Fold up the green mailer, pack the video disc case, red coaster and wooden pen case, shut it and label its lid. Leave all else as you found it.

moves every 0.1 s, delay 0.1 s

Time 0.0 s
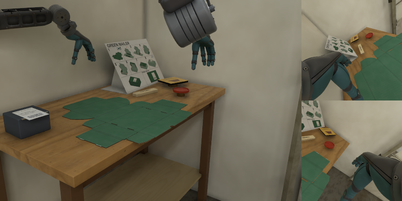C518 R546547528500600501556499583096t515488623i521606624m504606625r487607622e520503417 L422551564499600499444499417096t515512623i521394624m504394625r487393622e335503490

hold
Rm500498500
Ri498500500m500481499r500489501
Ri496500500m500456485r500458494
Ri495500500m502446462r502437467
Rm502461457r503451448
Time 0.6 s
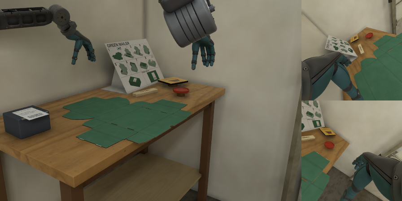C518 R546547528500600501556499583091t515488623i519605624m504582622r487588622e520503417 L422551564499600499444499417096t515512623i521394624m504394625r487393622e335503490

Ri498500500m502484471r502480459
Rr501497481
Rm500499494r500499493
Rm500500495r500500495
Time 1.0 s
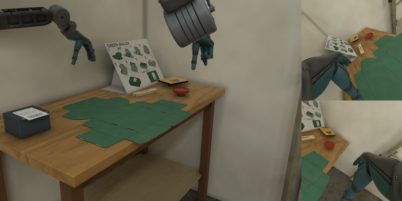C518 R546547528500600501556499583072t515488623i515605624m506544579r490540571e520503417 L422551564499600499444499417096t515512623i521394624m504394625r487393622e335503490

Lm500502500
Rr500501498 Li498500500m500519499r500511501
Li496500500m500544485r500542494
Li495500500m502554462r502563467
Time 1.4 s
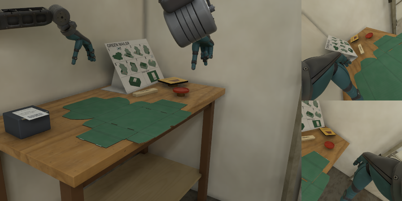C518 R546547528500600501556499583072t515488623i515606624m506544574r490540566e520503417 L422551564499600499444499417096t515512623i521394624m504400625r487396622e335503490

Lm502539457r503549448
Li498500500m502516471r502521457
Lr501502478
Lm500501494r500499492
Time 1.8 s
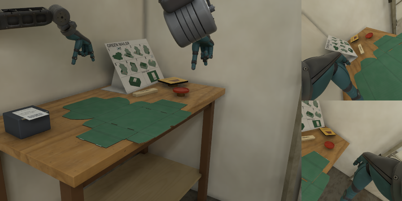C518 R546547528500600501556499583072t515488623i515606624m506544574r490540566e520503417 L422551564499600499444499417071t515512623i516396624m506456581r490461574e335503490

Lm500500495
R500497500 L500497500
R500490500e500491500 L500490500e500491500
R500481500e500482500 L500481500e500482500
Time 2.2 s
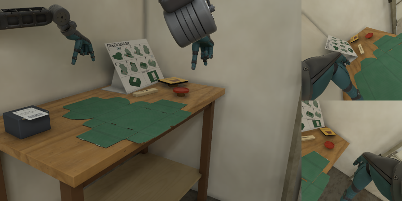C518 R546547528500600501556499583072t515488623i515606624m506544574r490540566e520503417 L422551564499600499444499417072t515512623i515394624m506456575r490460566e335503490

R500476501e500476500 L500476501e500476500
R500478500e500477500 L500478500e500477500
R500484500e499481500 L500484500e500481500
Re499490500
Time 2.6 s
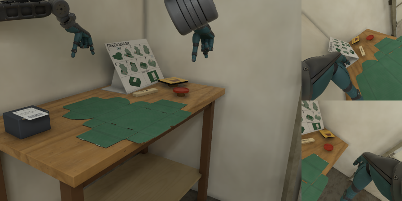C518 R546538528500600501556499583072t515488623i515606624m506544574r490540566e520495417 L422543564500600499444499417072t515512623i515394624m506456574r490460566e335495490

hold
hold
R500499500 L500499500
hold
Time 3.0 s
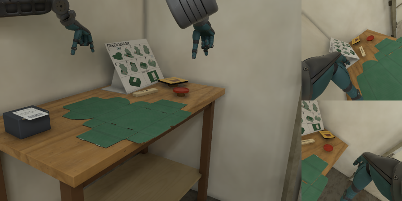C518 R546537528500600501556499583072t515488623i515606624m506544574r490540566e520493417 L422541564499600499444499417072t515512623i515394624m506456574r490460566e335492490

hold
L500501498500501500500
L501506493500504500500
L503516482499509501500e495498494
L504527469498515502500e493497489
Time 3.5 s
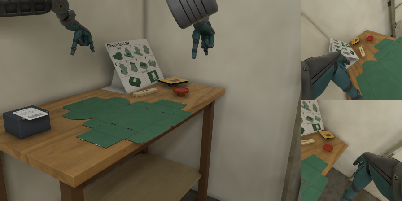C518 R546537528500600501556499583072t515488623i515606624m506544574r490540566e520493417 L422542563500600499442499418072t515512623i515394624m506456574r490460566e334492490

L503536454497520501500e489495485
L502543440497525500500e484493483
L499547427497528499500e481490481
L495549416498529497500e479487479
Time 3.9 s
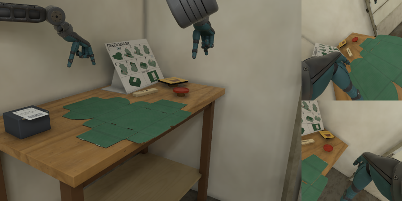C518 R546537528500600501556499583072t515488623i515606624m506544574r490540566e520493417 L423555546497600496423496436072t515512623i515394624m506456574r490460566e330490485

L489546406498529495500e478484477
L483542398498528493500e477482476
L477534395499526492500e477479477
L472526395500522492500e478477479
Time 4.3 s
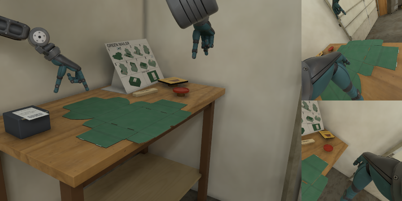C518 R546537528500600501556499583072t515488623i515606624m506544574r490540566e520493417 L420573509502600494404500472072t515512623i515394624m506456574r490460566e322484475

L468518398501518492500e479476481
L465510405502515493500e481476484
L502499504501500499500
L499500496
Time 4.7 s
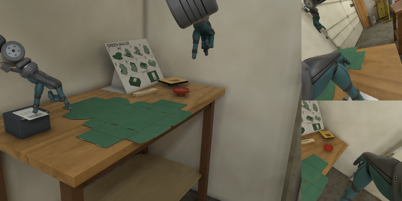C518 R546537528500600501555499583072t515488623i515606624m506544574r490540566e520493417 L412580481508599493401507491072t515512623i515394624m506456574r490460566e316478469

hold
hold
hold
R488505486501497502500t500504501i500496501 L502495501500500501500t500496501i500504501
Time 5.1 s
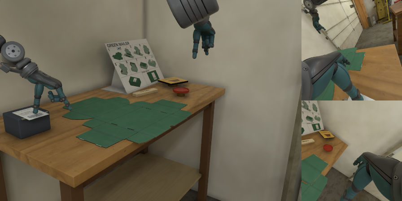C518 R547537528500600501556499583072t515488623i515606624m506544574r490540566e520493417 L413580479509599493401508491072t515512623i515394624m506456574r490460566e316478469

R476510470503493504500t500512502i500489502 L505490500t500488502i500511502
R466516453504489506500t500513501i500486501 L508486494t500487501i500514501
R463516446505487507500t500511498i500487495 L507486488t500489498i500513495
R459517442505486508500t500509493i500489489 L500492475502502499500t500491493i500511489
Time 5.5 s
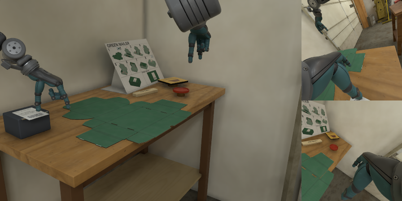C518 R539540518496600504549499587055t515499625i515594626m506544574r490540566e519494404 L414577479508599493401507491055t515502625i515406626m506456574r490460566e316478466

R458518441505487508500t500511486i501488483 L491499460503503498500t500489486i501512483
R458518442505487508500t501511485i501490488 L486502445504504497500t501489485i501510488
R458518442505486508500t501510489i500497494 L485500437504504497500t501490489i500503494
R459518441505486508500t500505495i500498499 L489496439504504497500t500495495i500502499
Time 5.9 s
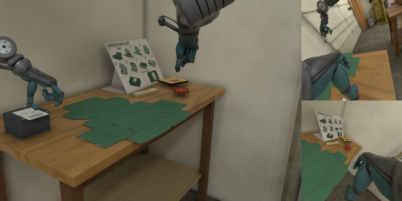C518 R522547495484598509532496595032t516513612i516577609m506544574r490540566e518489377 L412575464510599496401510495032t516487612i516423609m506456574r490460566e315473456

R459518441505486507500 L493493450503503498500
R458518442505486506500t500502499i500498499 L497495472502502499500t500498499i501502499
R458518442505487505500t500506499i500495498m500500498r500500498 L499498489t500494499i501505498m500500498r500500498
R458518443505487503500t500501500i500499500m501500500r500500501 Lt500499500i500501500m501500500r500501500
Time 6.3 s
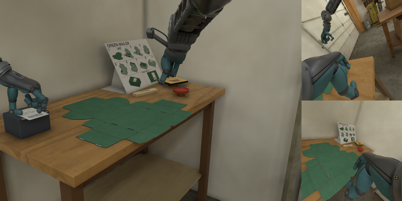C518 R504554471473596512513491599026t516519607i516575608m506544574r490540566e522474359 L409573444513599500401513500026t516481607i516425608m506456574r490460566e314466444

R457518442505487502500t500499500m500500501r500500501 Lt500501500m500500501r500500501
R457518442505487501500i500502501m500500501 Lm500500501
R457518442505487501500i500501500 Li500499500
R457518442505487500500
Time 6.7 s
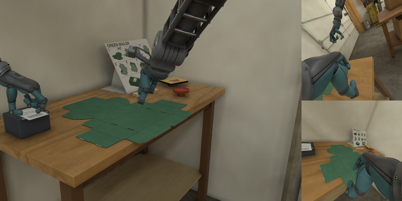C518 R487561448469594513496484599024t516520606i516574608m506544574r490540566e527462353 L409573444513599500401513500024t516480606i517426608m506456574r490460566e314466444

R457518442504487498500
R456517442503487494500
R454517442502488490500
R454517443502488486500
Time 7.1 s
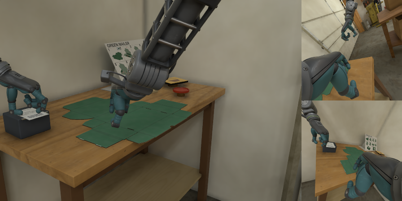C518 R470568424470594513477479595025t516519606i516574608m506544574r490540566e525459349 L409573444513599500401513500024t516481606i517426607m506456574r490460566e314466444

R456517444501488484500
R461514451501489485500
R469511460501492488500
R482507477501495492500
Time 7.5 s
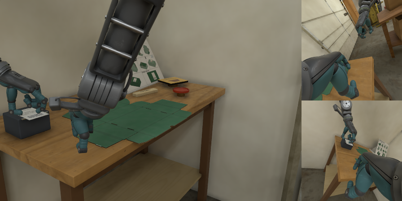C518 R453575402487598512459483590025t516519606i516574608m506544574r490540566e505458337 L409573444513599500401513500024t516481606i517426607m506456574r490460566e314466444

R493503491500498497500
hold
hold
hold
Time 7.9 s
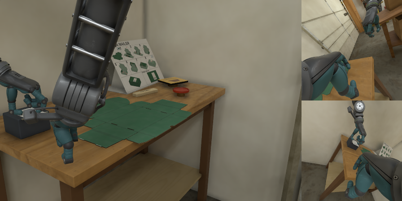C518 R449577396493599513454486587025t516519606i516574608m506544574r490540566e498457334 L409573444513599500401513500024t516481606i517426607m506456574r490460566e314466444

B501500502
B503500506
B505500513
B508500521
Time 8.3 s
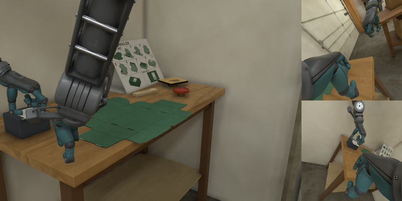C518 R449577397493599512453486587025t516519606i516574608m506544574r490540566e499457335 L409573445513599500401513499024t516481606i517426607m506456574r490460566e314466444

B512500529
B516499535
B519499542
R501500500 B522498549
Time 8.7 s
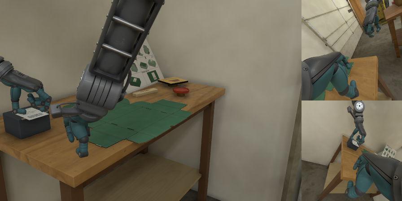C518 R455577404492599512446486583025t516519606i516574608m506544574r490540566e508457345 L411573448513599501401513491024t516481606i517426607m506456574r490460566e316466440

B525497555
B529496561
B532495566
B535492572
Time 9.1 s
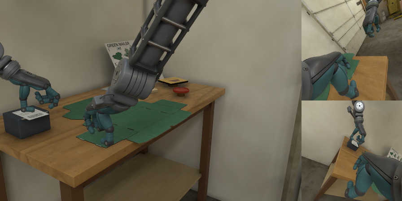C518 R466577418490599510433486573025t516519606i516574608m506544574r490540566e527457366 L415573454513599503404513475024t516481606i517426607m506456574r490460566e322466432

B537489576
B540486580
B542483583
B543480586
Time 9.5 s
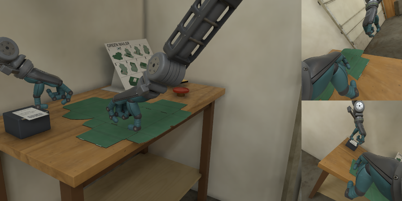C518 R480577439488599508419486557025t516519606i516574608m506544574r490540566e549457401 L423573464512599506411513455024t516481606i517426607m506456574r490460566e336466422

B543476588
B543473590
B542470591
B540467591
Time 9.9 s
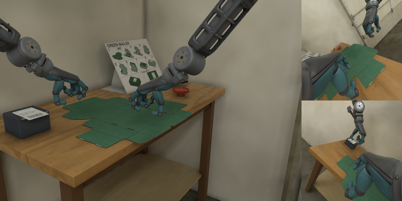C518 R495577466487599505408486535025t516519606i516574608m506544574r490540566e571457446 L434573476510599508425513435024t516481606i517426607m506456574r490460566e359466415

B538464591
B535463590
B532462589
B528461586
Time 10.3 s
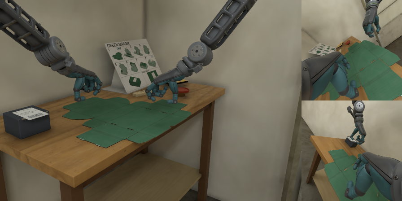C518 R508577495486599501402486511025t516519606i516574608m506544574r490540566e586457495 L446573489507599511444513418024t516481606i517426607m506456574r490460566e388466411

B524461584
B521462581
B518464577
B514466572
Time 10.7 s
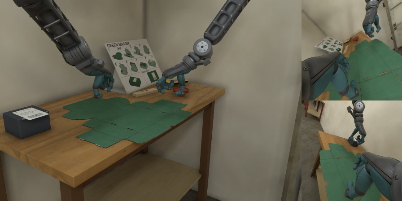C518 R516577521486599498402486488025t516519606i516574608m506544574r490540566e591457540 L457573500505599512465513407024t516481606i517426607m506456574r490460566e420466411

B510469568
B508472563
B507474557
B505477550
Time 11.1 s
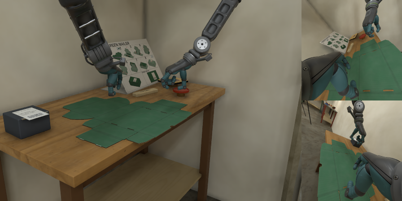C518 R521577539486599495406486470025t516519606i516574608m506544574r490540566e590457574 L466573508502599513483513402024t516481606i517426607m506456574r490460566e447466414

B503480544
B501484537
B501487531
B501491523
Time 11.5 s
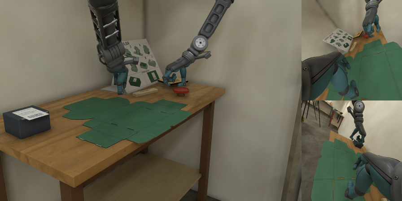C518 R522577550487599494410486459025t516519606i516574608m506544574r490540566e587457595 L472573513501599513495513401024t516481606i517426607m506456574r490460566e465466418

B501494516
B500497508
hold
hold
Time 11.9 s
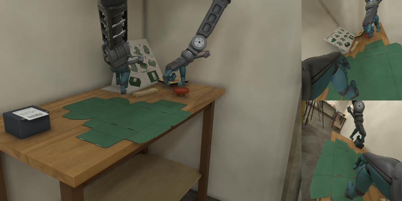C518 R522577554487599493412486455025t516519606i516574608m506544574r490540566e585457602 L474573514500599513499513401024t516481606i517426607m506456574r490460566e472466420

hold
hold
R501501499500499500500 L501501499500501500500
R506508497500495500500 L508509493500505500500
R512518494500491500500 L515519487500509500500
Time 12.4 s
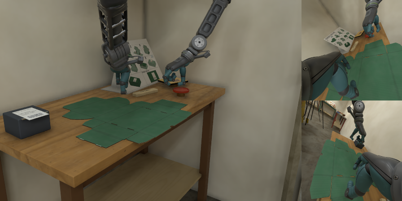C518 R522577553487599493412486455025t516519606i516574608m506544574r490540566e585457602 L474573514500599513498513401024t516481606i517426607m506456574r490460566e472466420

R517528493500486500500 L523529480500514500500
R519535492500483500500 L526534477500517500500
R516539496501484500500 L525538478497519501500
R512539498500487499500 L522540483494518502500
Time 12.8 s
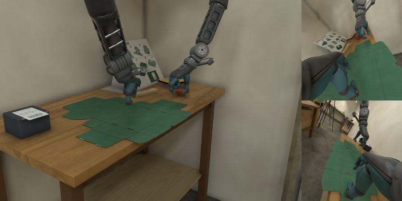C518 R529587551488599491421486440025t516519606i516574608m506544574r490540566e578466608 L482583507502599513481513403024t516481606i517426607m506456574r490460566e461472419

R506535501500491499500 L517538492492514502500
R502529503500494499500 L510535499492510502500
R500521500 L504529501494506502500
R501516500 L502523500496503501500
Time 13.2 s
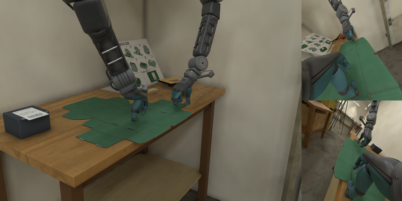C518 R532601550490599490430486430025t516519606i516574608m506544574r490540566e569477610 L489598503501600503461503408024t516481606i517426607m506456574r490460566e456482427

R501511499 L501517500
R500507500 L500513501
L499509501
L499508499
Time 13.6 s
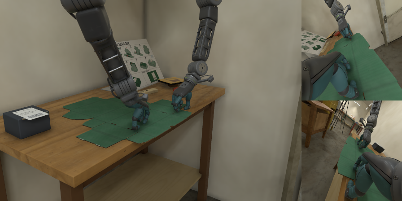C518 R532606550491599490431487429024t516520606i516574608m506544574r490540566e566480608 L490606503500600500459500409024t516481606i517427606m506456574r490460566e456486432

Rt501499501
L499509500i499499502
Li499498502
Rt502498501 Li499498503
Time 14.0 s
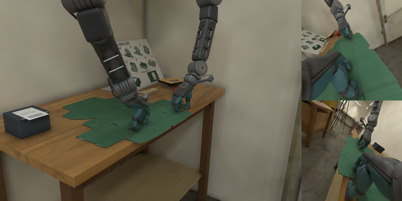C518 R532606550491599491431487429024t515520606i516574608m506544574r490540566e566480608 L490606503500600499459499409024t516480606i517426606m506456574r490460566e456486432

Lt501501501
Rt502498502
R499502499 L499508499
R498501498 Li499497504
R497500496 Lt501501502
R495500494 Li499496504
R494501492t502499501 L499508499
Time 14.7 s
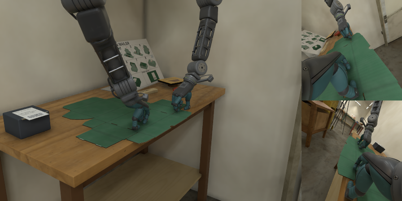C518 R532605550491599491431488429025t516519606i516574608m506544574r490540566e567480608 L490606503500600500459500409024t516481606i517427606m506456574r490460566e456486432

R494501492
R494501493499500501500
R495499494498500502500 Li498495505
R495497494497501503500t502501500
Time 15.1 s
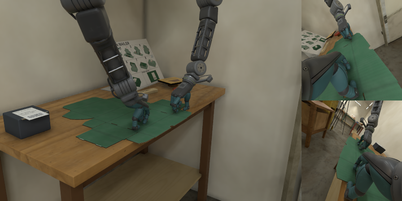C518 R530605547491599491431487429027t516517607i516574608m506544574r490540566e566480607 L490606503500600500459500409024t516481606i517427607m506456574r490460566e456486432

R495495494495501505500t502502500 Li498494505
R496491495494501506500t502504499
R496486494492501507500 Lt502501502i499493505
R495482493491502509500t502506497
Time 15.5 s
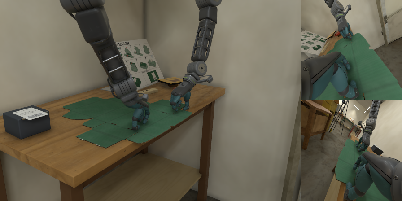C518 R530604547487598486432481429029t517515609i516574608m506544574r490540566e566481608 L490606503500600500459500409024t516481606i517427607m506456574r490460566e455486432

R493479491490502510500t502507497 Lt502500502i498492505
R491477487489503511500t501508496
R487476483489503511500 Li498491504
R484477478489503511500t501507497
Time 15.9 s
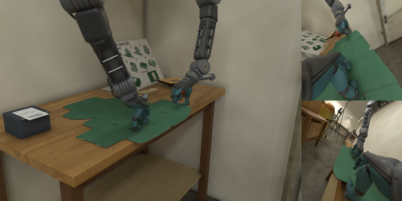C518 R529596546476594476434466433027t517517607i516574608m506544574r490540566e566479612 L490606503500600500459500409024t516481606i517427607m506456574r490460566e455486432

R480481473492503509500t502505498 Li498490504
R479488471495504506500t503502500
R482496472497504503500t503498502 Li498490505
R487503472499505500500t503495503 Li498490505
